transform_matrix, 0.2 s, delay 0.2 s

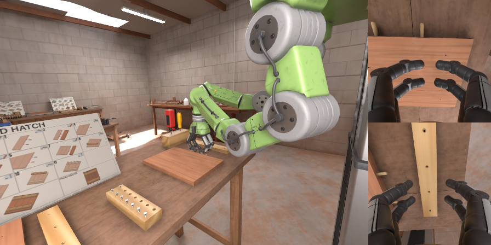R 520 -168 84, -1 0 -100, -7 -100 0, 60, tips 18 -38 147, 18 38 147, -18 38 147, -18 -38 146. L 433 32 58, 0 0 -100, -100 1 0, 18, tips 19 17 131, 18 -17 131, -18 -16 131, -18 16 130. Base. Camera -12 627 364, 65 -73 -21, -75 -66 -6
right matrix: 0.997 -0.073 -0.007 0.520 -0.073 -0.997 -0.004 -0.168 -0.007 0.004 -1.000 0.084; gripper: 0.060; thumb: 0.018 -0.038 0.147; index: 0.018 0.038 0.147; middle: -0.018 0.038 0.147; ring: -0.018 -0.038 0.146
left matrix: -0.007 -1.000 0.004 0.433 -1.000 0.007 -0.001 0.032 0.001 -0.004 -1.000 0.058; gripper: 0.018; thumb: 0.019 0.017 0.131; index: 0.018 -0.017 0.131; middle: -0.018 -0.016 0.131; ring: -0.018 0.016 0.130
base: 0.000 0.000 0.000

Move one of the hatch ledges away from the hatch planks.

right matrix: 0.999 -0.039 -0.006 0.522 -0.039 -0.999 -0.001 -0.165 -0.006 0.001 -1.000 0.084; index: 0.018 0.039 0.147
left matrix: -0.006 -1.000 0.004 0.433 -1.000 0.006 -0.001 0.032 0.000 -0.004 -1.000 0.058; middle: -0.018 -0.016 0.130; ring: -0.018 0.017 0.130
